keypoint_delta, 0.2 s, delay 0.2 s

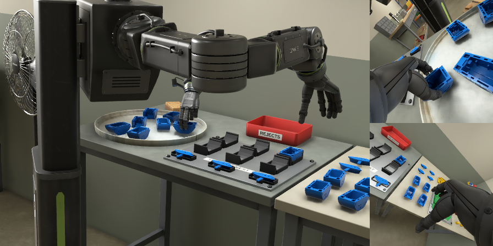R 313 302 1171, 0 100 0, 73 0 69, 81, tips 13 -10 103, 18 89 104, 3 90 105, -11 90 102, -24 88 86. L 24 513 1797, 0 100 0, 19 0 98, 41, tips 13 -11 104, 20 -65 105, 5 -65 105, -8 -34 50, -18 -33 45. Base. Camera 553, 1 27 96, 100 -4 0

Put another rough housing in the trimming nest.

R500500500499500499499500499t500500500 L553459474497501485502500515t501484498i500509499m500508498r500499498l500499498 B500500500
